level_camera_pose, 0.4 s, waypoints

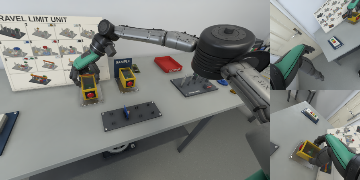R -170 318 381, -1 100 0, -94 -1 -35, 50, tips 14 12 124, 23 76 125, 6 77 125, -10 43 56, -22 42 51. L -477 74 -82, 0 100 0, 35 0 -94, 96, tips 15 12 123, 21 -106 124, 4 -106 125, -13 -107 122, -28 -104 102. Base. Head -21 28. Camera 391, 6 67 74, 100 -9 0
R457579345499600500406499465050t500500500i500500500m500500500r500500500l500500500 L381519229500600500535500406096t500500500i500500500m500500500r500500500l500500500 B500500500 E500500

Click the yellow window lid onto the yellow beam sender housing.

R458584345500600499406499465035t503540489i498481495m500482494 L380519230500600500535500406096 E501500
